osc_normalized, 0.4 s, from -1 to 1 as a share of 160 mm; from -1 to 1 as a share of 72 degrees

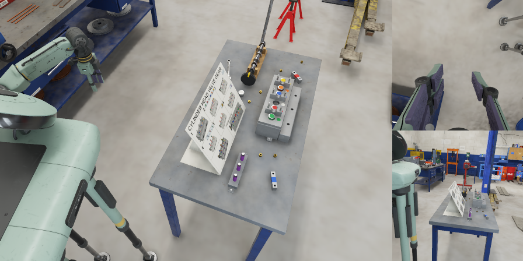R 645 49 212, 0 0 -100, -100 0 0, 46. Base. Camera -259 -533 1107, 60 8 -80, 10 -99 -3

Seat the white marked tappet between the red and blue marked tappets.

[0.000, 0.000, 0.000, 0.000, 0.000, 0.000, 0.23, 0.669, 0.217, -0.144]
